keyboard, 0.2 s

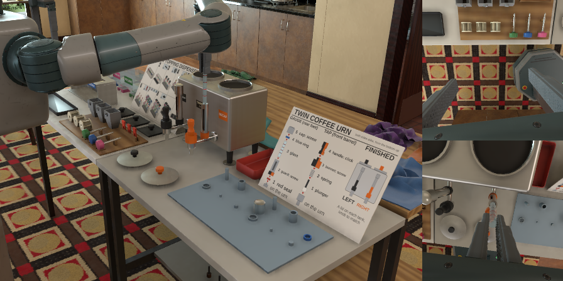R -20 421 1559, 0 100 1, 60 0 -80, 13. L -650 359 1811, 0 100 0, 71 0 -71, 128. Base. Camera 790, 0 41 91, 100 -1 0

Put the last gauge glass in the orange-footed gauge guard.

R> f21 w1 x12
